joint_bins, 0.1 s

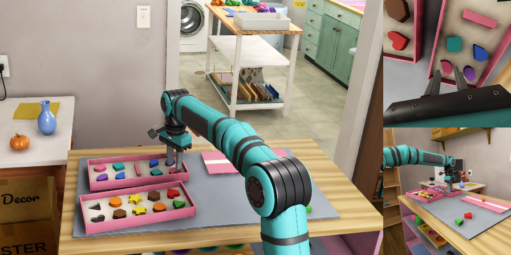R joints -23 18 78 0 83 71, 783 307 62, 1 0 -100, 75 67 0, 31. Base. Camera -560 338 852, 90 -5 -44, -4 -100 4

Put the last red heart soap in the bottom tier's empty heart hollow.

131 125 131 128 128 125 71 128 128 128
